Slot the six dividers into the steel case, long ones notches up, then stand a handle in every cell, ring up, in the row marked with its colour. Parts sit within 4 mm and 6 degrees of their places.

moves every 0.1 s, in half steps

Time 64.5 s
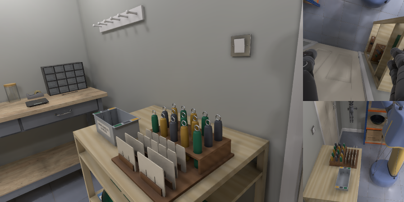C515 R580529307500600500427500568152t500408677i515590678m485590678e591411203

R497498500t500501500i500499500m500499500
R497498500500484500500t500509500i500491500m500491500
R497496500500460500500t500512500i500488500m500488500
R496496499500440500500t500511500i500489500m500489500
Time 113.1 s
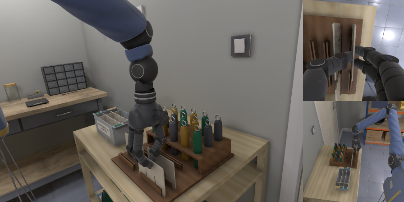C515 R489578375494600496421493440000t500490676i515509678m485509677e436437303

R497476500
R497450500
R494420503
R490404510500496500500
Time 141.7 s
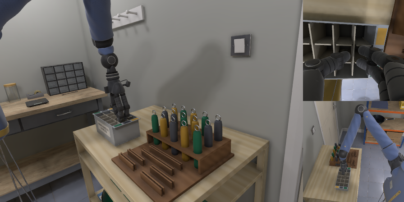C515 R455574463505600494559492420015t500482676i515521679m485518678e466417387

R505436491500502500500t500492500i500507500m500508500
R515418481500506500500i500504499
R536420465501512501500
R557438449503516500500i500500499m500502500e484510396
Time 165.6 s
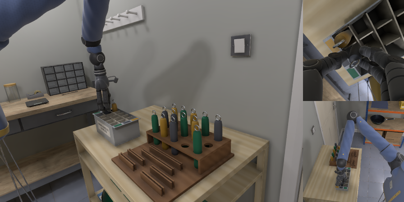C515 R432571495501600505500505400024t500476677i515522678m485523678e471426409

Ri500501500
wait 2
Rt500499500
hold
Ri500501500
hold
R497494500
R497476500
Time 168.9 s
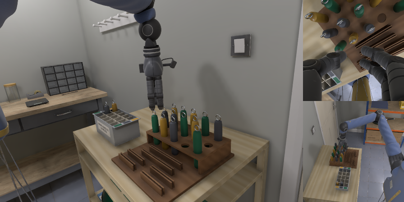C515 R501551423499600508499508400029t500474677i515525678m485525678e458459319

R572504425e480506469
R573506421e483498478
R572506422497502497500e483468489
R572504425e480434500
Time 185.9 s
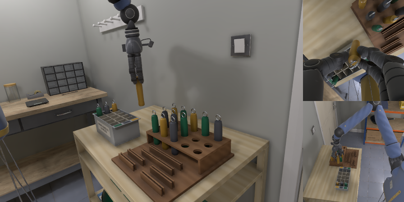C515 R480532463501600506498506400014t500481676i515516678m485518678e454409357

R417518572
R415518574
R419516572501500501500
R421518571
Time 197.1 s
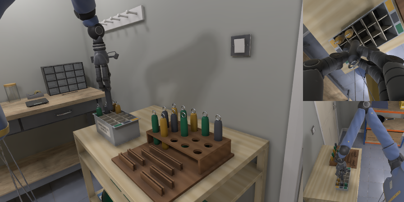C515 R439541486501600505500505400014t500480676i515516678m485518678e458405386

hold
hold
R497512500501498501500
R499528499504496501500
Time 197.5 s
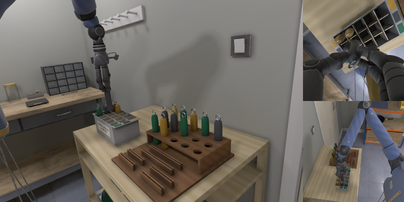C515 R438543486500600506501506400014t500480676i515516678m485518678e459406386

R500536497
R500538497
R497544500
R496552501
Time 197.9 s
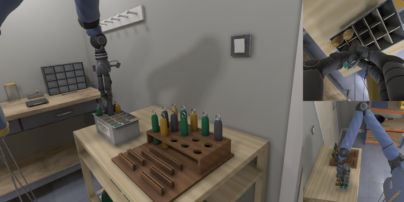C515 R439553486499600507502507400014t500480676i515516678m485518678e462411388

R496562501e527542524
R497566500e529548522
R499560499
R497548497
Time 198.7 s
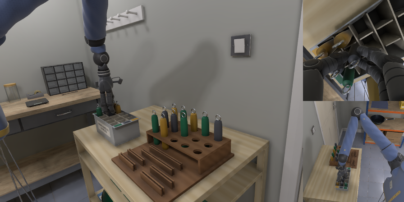C515 R439571486499600507502507400016t500479676i515517678m485518679e469421397

Rt500498500i500502500m500502500
Rt500497499i500503499m500503499
Rt500497500i500504500m500504500
Rt500497500i500504500
Ri500504500m500504500
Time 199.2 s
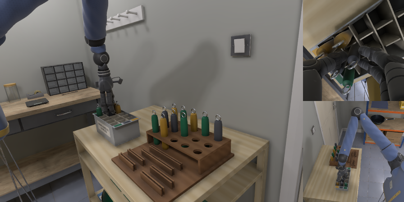C515 R439571486499600507502507400024t500475676i515521678m485522679e469421397

Rt500499500m500502500
Ri500502500
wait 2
R497478500
R497454500t500499500i500502500m500501499
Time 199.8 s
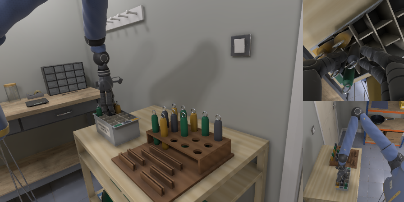C515 R439570486499600507502507400027t500475676i515523678m485524678e468421396

R496426499
R496410499e478464457
R499408499m500501500e478468454
R508416494e478472454
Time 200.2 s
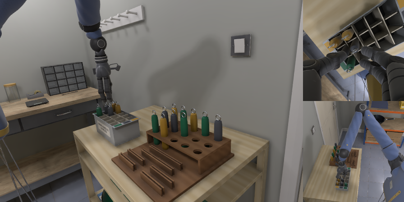C515 R439552485500600507502507400029t500474676i515525678m485525678e463412387

R531436480e486488442
R554458464
R571486449
R581500442
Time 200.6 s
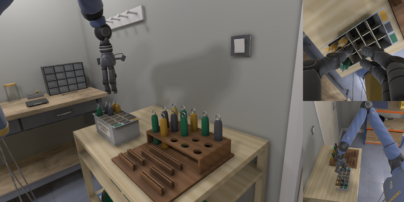C515 R450543478499600507502507400029t500474676i515525678m485525678e461412373

R582508440e507542426
R582510440499502499500e507546429
R581512439
R582510440500502497500
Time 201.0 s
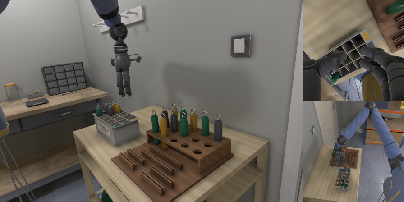C515 R468546465498600507501507400029t500474676i515525678m485525678e461420357

R584510439
R582510440e502540449
R582512440
R584512442
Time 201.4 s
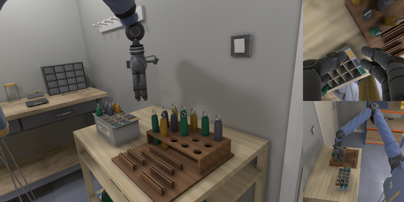C515 R487549452499600508501508400029t500474676i515525678m485525678e461429345

R585510440500502497500
R584510439e501534467
R582510440e502530474
R582510440497502497500e503524483
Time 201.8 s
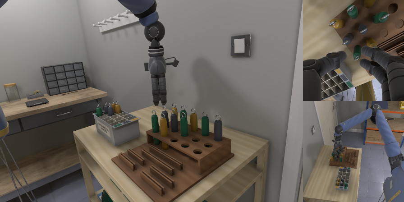C515 R505552439499600509500509400029t500474676i515525678m485525678e460435337

R580510443
R575508448
R560506458
R542502468
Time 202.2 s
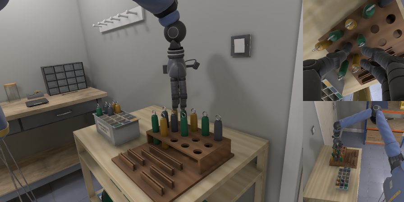C515 R522554428499600508499508400029t500474676i515525678m485525678e460438335

R519500483500500497500
R504496496
hold
hold
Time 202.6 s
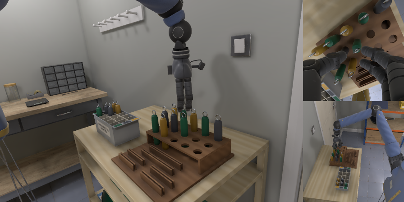C515 R525555425499600508499508400029t500474676i515525678m485525678e460438334

R497512500
R497528500
R499538499
R497542497e513528501
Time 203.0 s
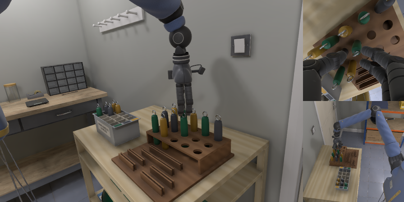C515 R525560425499600508499508400029t500474676i515525678m485525678e462440335

R496542499e513530501
R496538499t500503500i500496500m500497500
R497528500t500504500m500496500
R496520501i500495500
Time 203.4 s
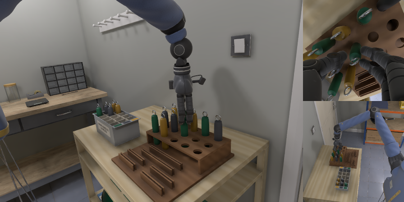C515 R525569425499600508499508400025t500476676i515523678m485523678e463444336

Rt500504500i500495500m500496500
R496500499t500504500i500495500m500496500
Ri500495500m500496500
Rt500499500i500501500m500499500
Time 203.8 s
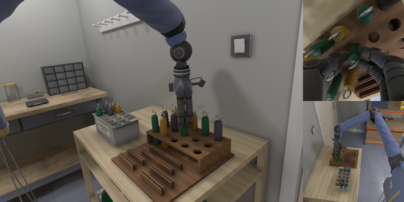C515 R525571425500600508499508400018t500479677i515519678m485520678e464445336

Rt500505498i500496498m500497499
Rt500512495i500491496m500492497
Rt500517493i500487495m500488495
Rt500513495i500490496m500490496
R497492500t500509497i500492498m500492497
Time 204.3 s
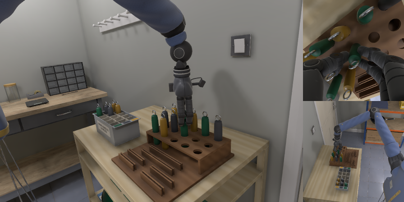C515 R525571425500600508499508400015t500481675i515518677m485519677e464445336

R497474500
R497450500i500493498
R496420501
R494398500t500510496i500492497e484468496
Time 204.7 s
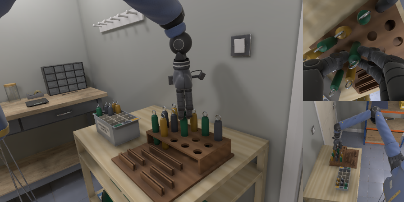C515 R525561425500600508499508400015t500480676i515517678m485519677e462441334

R496388499t500512496i500491497m500490497e482458502
R496386501t500514495i500490496m500489496e473426516
R494386503i500489496m500488496e472420523
R486388506t500514495i500488496e468418525
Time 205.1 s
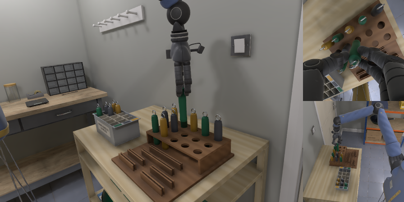C515 R524538425500600508499508400015t500481676i515517678m485519678e455427335

R464408518e466424523
R438428532e472444515
R417460543e486476506
R408486550e497492503
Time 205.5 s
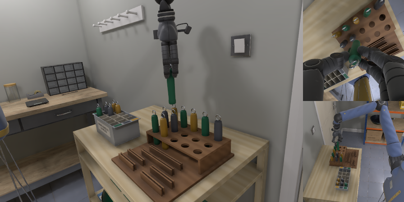C515 R513523432500600508499508400014t500481676i515517678m485519678e448415337

R405506553499500501500e504498507
R401514554e507502510
R399520556
R402520553501498501500
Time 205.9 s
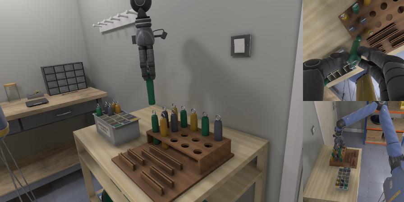C515 R492525444501600507499507400014t500481676i515517678m485519678e449413339

R402520553
R401520554500498503500
R401520554
R402522556e516496541
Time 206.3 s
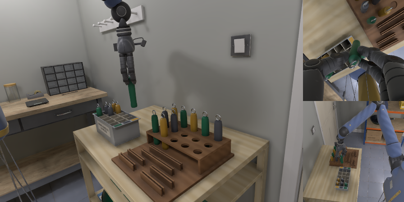C515 R472530455500600506500506400014t500481676i515517678m485519678e450409348

R402522553501498501500e521504545
R401522554e525508549
R401522554e522502558
R402520556e514490566
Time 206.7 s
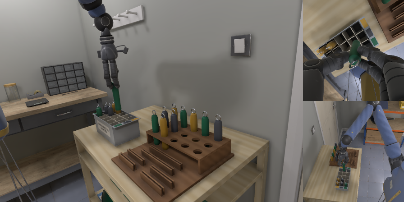C515 R451536467501600506501506400014t500481676i515517678m485519678e454407361

R403520554500498503500e510486573
R408520550
R426514540
R447510529e518514534
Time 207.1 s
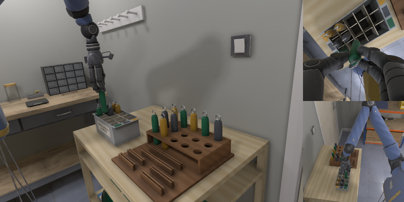C515 R432540477500600505502505400014t500481676i515517678m485519678e454401379

R472504515e521524509
hold
Rt500514494m500487495
hold
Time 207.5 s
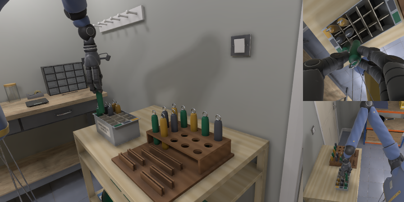C515 R430541479499600506502506400014t500481676i515517678m485519678e456403381

R496500501
R496514501503498500500
R497532500504496499500
R499544499
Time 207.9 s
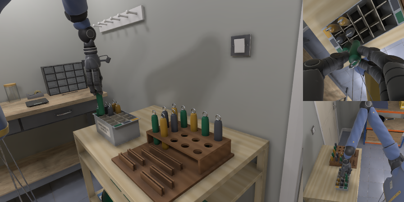C515 R429545479499600507503507400014t500481676i515517678m485519678e458406382

R497550500
R496562501
R497574500e533548535
R497576500e535552536
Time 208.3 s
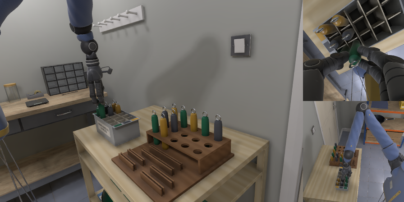C515 R429559479499600507503507400014t500481676i515517678m485519678e463412390

R497568500e529546531
R496548499e520536519
R496530499t500510496i500491497m500490496e513526510
R496512499t500504499i500497499m500497499e507516501
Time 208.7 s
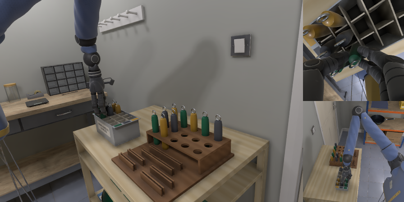C515 R429571479499600507503507400014t500481676i515517678m485519678e467419396

Rt500499500i500501500m500501500e504510496
Rt500498500i500502500m500502500
Rt500497500i500503500m500503500
Rt500497500i500504500m500504500
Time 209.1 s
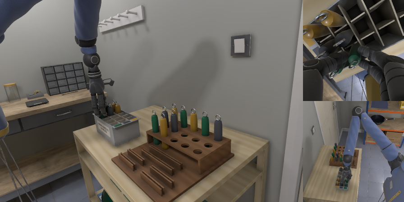C515 R429571479500600508503508400019t500478676i515519678m485521678e468419396

hold
Rm500501500
Rt500499500i500502500
Rt500499500i500502500
Rt500498500
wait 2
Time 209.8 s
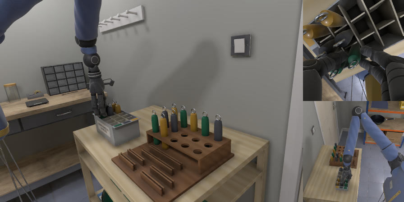C515 R429571479500600508503508400026t500475676i515524678m485524678e468419396

R497474500
R497448500t500499500i500501500m500502500
R496420499
R497402497i500501500e468458447
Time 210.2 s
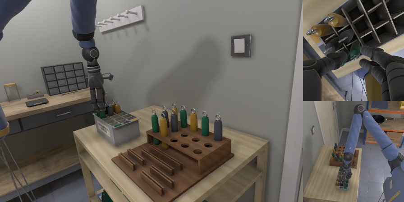C515 R429562479500600508503508400028t500474676i515524678m485525678e464413390

R503402494i500501500e471464441
R514416488e475476437
R542446471e489502425
R568470455e500526411
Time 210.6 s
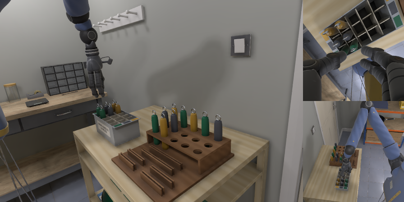C515 R434545476500600508504508400029t500474676i515525678m485526678e458408375

R585494443497502500500e508542408
R588508438499502499500
R589514436499502499500
R589514436499502499500
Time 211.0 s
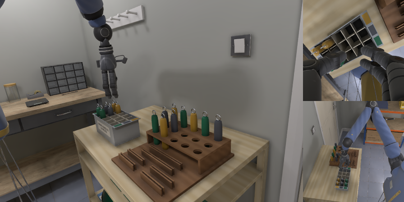C515 R453545463499600508502508400029t500474676i515525678m485526678e459417356

R589514436499502499500
R591514437e501556429
R591514437499504496500e502556438
R592516436e499552443
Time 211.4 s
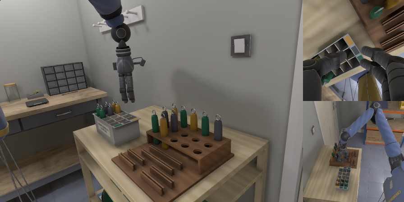C515 R473549449499600509501509400029t500474676i515525678m485526678e459429340

R589514436e496546452
R589514436499502499500e496544458
R589512436e498540465
R585512440e499534472
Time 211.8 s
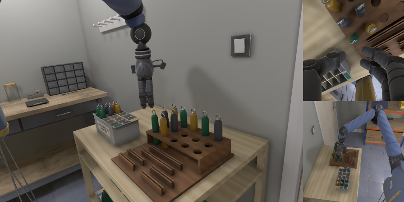C515 R493552436498600509500509400029t500474676i515525678m485526678e458438329

R568512452497502497500e501526482
R547508465
R524502481
hold
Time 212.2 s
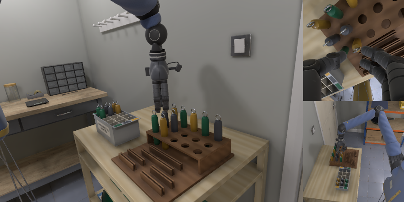C515 R504555428499600508499508400029t500474676i515525678m485526678e457442327

hold
hold
hold
hold
hold
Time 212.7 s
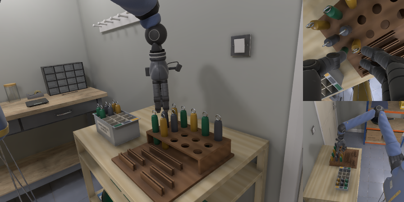C515 R504555428499600508499508400029t500474676i515525678m485526678e457442327

R499498499
hold
R497496500
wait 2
R497512500
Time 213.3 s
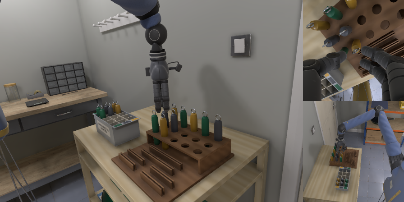C515 R504555428500600508499508400029t500474676i515525678m485526678e457441327

R496528501
R496538501
R497542503501500499500
R497540500
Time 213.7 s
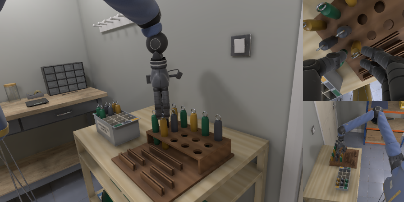C515 R504563428500600508499508400029t500474676i515525678m485526678e459444328

R497536500t500503500i500496500m500496500
R497528500t500504500i500495500
R497520500i500495500m500496500
R497510500t500504500i500495500m500496500
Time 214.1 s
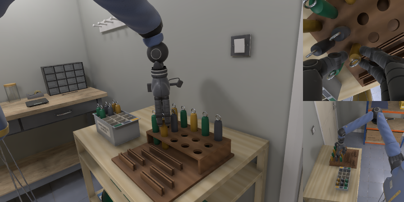C515 R504570428500600508499508400022t500477676i515521678m485522678e461446329

Rt500504500i500495500m500496500
Rt500504500i500495500m500496500
Rt500502499i500498499m500498499
Rt500508497i500494498m500494498
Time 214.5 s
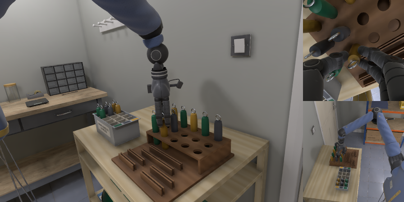C515 R504571428500600508499508400018t500479677i515518679m485520678e461447329

Rt500514494i500490496m500489496
Rt500515494i500489496m500488496
Rt500515494i500488495m500487495
hold
hold
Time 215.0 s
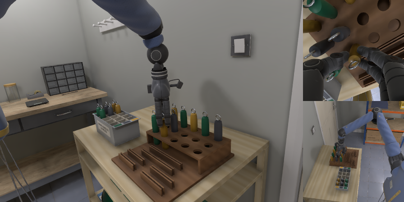C515 R504571428500600508499508400014t500481676i515517677m485519678e461447329

R496494501i500489496
hold
hold
hold
R496476499
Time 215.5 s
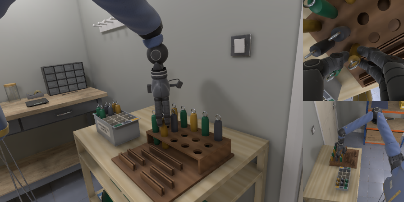C515 R504571428500600508499508400014t500481676i515517677m485519678e461447329

R496452499
R496426501e488486489
R496408501e484470493
R496396501e475432506
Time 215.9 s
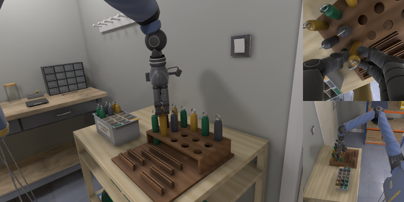C515 R504557428500600508499508400014t500481676i515516677m485519678e457442326

R497392500e469418512
R494392503e462404519
R490396507e464414520
R476404522e474434522
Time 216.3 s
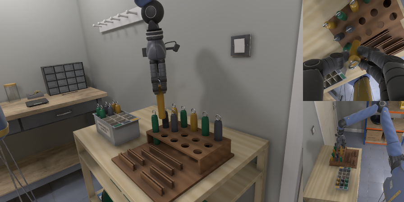C515 R504534429500600508499508400014t500481676i515516677m485519678e449423329

R460420539e484452526
R445440558e494458535
R433464572499500501500e502466544
R429484576
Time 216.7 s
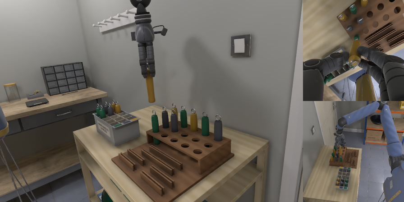C515 R493521441501600508499508400014t500481676i515516677m485519678e446412337

R426496576
R428506575
R429516573501500501500e528504549
R431528572e534512552
